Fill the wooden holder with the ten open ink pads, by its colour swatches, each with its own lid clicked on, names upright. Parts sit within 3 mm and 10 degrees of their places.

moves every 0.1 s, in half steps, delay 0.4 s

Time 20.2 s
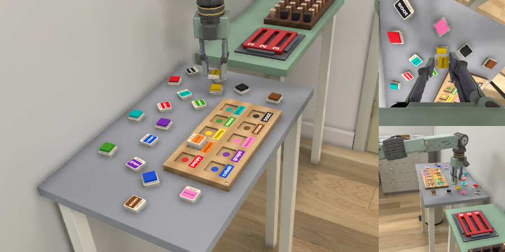C535 R506638507500600500598500481032e595577488

R500518504
R502534510
R502540508
R500534504
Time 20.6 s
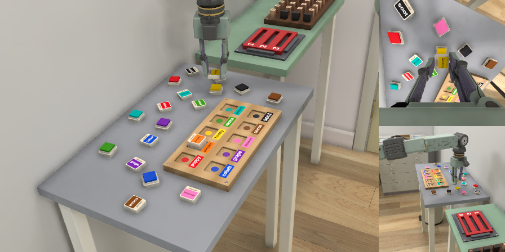C535 R506638507500600500598500481032e595577488

R500524502
R500520502
R500516500
R500514498
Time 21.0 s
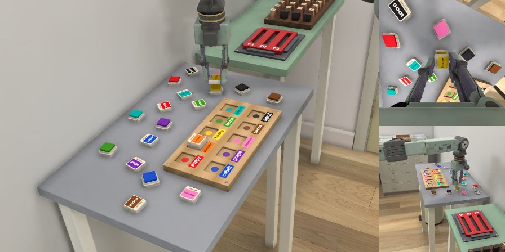C535 R506644509500600500598500482032e595580489

R500518500
R500524500
R500536500
R500544500
